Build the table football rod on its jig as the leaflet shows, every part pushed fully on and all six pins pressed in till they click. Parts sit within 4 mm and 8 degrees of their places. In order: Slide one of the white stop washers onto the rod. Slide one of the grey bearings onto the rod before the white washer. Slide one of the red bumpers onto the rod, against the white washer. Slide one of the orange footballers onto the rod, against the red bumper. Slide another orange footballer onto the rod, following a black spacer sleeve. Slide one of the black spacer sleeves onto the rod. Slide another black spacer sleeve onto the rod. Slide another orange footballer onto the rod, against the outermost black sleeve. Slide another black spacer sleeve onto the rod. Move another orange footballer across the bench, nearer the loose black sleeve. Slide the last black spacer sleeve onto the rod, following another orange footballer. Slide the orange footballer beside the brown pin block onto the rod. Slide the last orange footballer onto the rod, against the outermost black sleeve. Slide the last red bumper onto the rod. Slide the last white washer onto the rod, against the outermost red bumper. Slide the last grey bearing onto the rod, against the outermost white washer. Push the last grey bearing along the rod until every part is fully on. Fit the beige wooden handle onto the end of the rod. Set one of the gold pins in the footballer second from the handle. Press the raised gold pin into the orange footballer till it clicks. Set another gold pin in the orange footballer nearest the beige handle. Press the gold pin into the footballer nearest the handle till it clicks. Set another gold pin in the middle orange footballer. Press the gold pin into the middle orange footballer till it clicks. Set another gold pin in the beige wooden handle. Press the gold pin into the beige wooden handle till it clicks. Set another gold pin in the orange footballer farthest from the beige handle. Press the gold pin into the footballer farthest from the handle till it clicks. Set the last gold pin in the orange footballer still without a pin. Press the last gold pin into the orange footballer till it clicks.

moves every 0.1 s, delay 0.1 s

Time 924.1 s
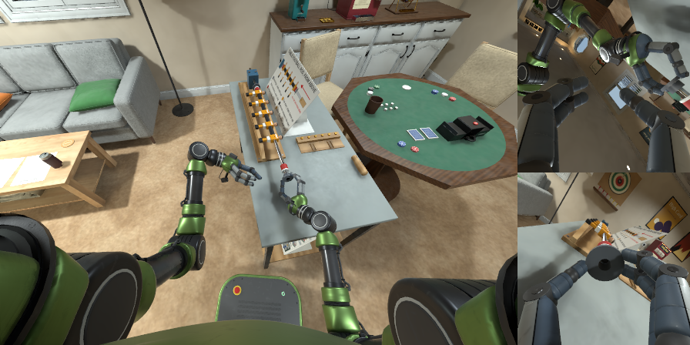C555 R534672361476495597569429514041t500471645i512530646m488529646e559657223 L499650347583505445541561568040t500530645i512472647m488473646e448653282

R495500523
R496500518
hold
L500499499
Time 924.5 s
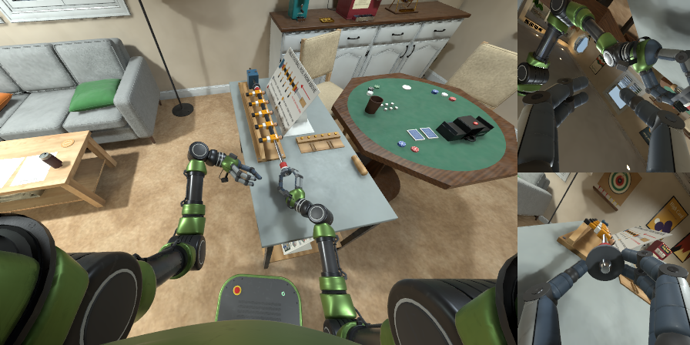C555 R533672368476495597570429514041t500471645i512531646m488529646e559658229 L499650347583505445541561568040t500530645i512472647m488473646e448653281

hold
hold
hold
Rt500506499i500494499m500494499 Lt500492500i500505500m500505500
Rt500499500i500499500m500499500 Lt500491500
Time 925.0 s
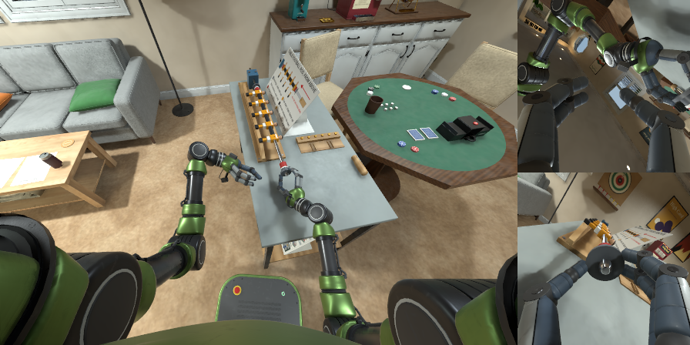C555 R533672368476495597570429514041t500471645i512531646m488529646e559658230 L499650347583505445541561568040t500529645i512472647m488473646e448653281

Rt500498500i500501500m500501500 Lt500496500i500505500
Rt500497500i500502500m500503500 Lt500496500i500505500m500505500
Rt500497500i500504500m500504500 Lt500499500i500501500m500501500
Ri500503500 Lt500494499i500504499m500504499
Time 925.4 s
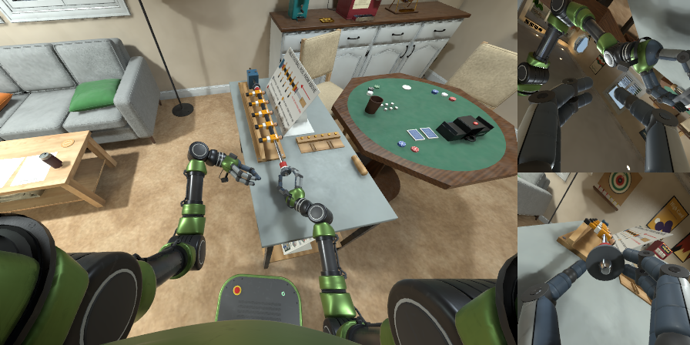C555 R533672368476495597569429514047t500468645i512533647m488531647e559658230 L499650347583505445541561568026t500521645i512478647m488479646e448653281

Lt500499500i500502500m500501500
Rt500498500i500499500 Lt500495499i500506499m500505499
R501499498i500499500 L500499499500499501500t500499500i500501500m500501500
R503501495 L499499499500497502500t500502501m500500501
R505503491 L498499499500494503500m500499501
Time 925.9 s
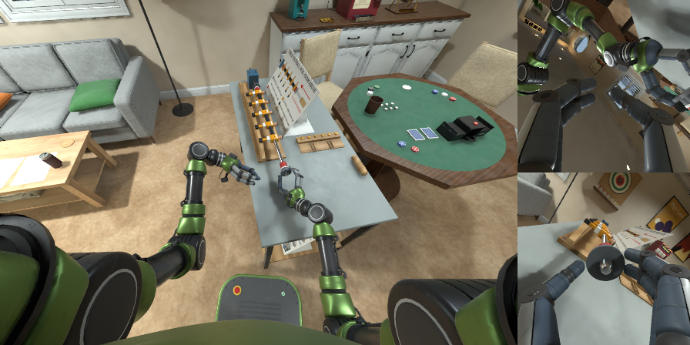C555 R533672368476495597569429514051t500466645i512534647m488534647e559658230 L499650347583506445541561568018t500517645i512482646m488482646e448653281

R507504487 L497499499500491504500
R508504485 L496499498499487506500
R509505484t500499501 L495499499499483508500
R509503486499500497500 L494499499499481509500
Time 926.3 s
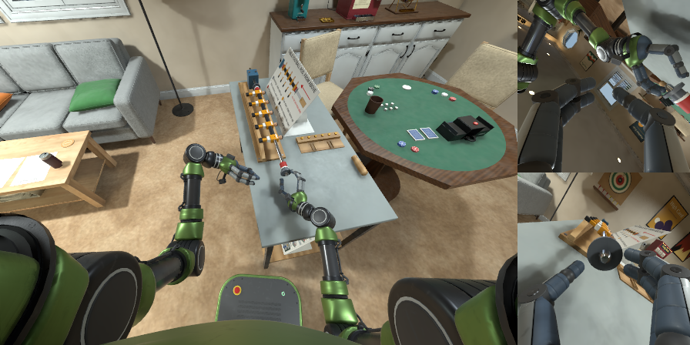C555 R535674364476495597569429514051t500465645i512534647m488534647e559658227 L498650347589510455529563572022t500520646i512481646m488481647e448654277

R509499489496499492500 L494499499499480510500
R510496492493498488500 L494499499499481510500
R509495495492497486500 L494499499499482509500
R510495498491496484500 L495499499500484507500
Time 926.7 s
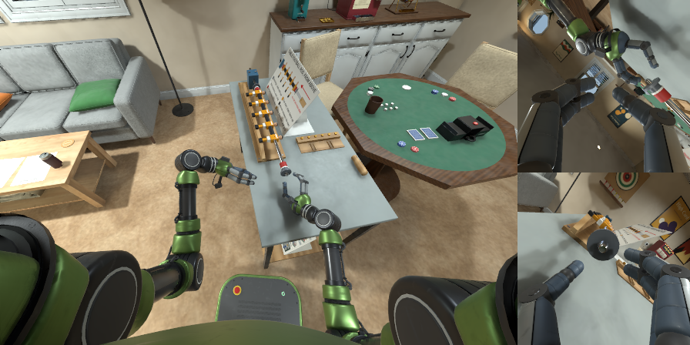C555 R538674360474502596563424519052t500465646i512534647m488534647e558657224 L496650348595520476505566575022t500520646i512481646m488481647e448657269

R512495501491493483500 L496499499500487506500
R516496506491489482500 L498499499500491504500
R519498510492483481500
R521500517494477481500 L500499499
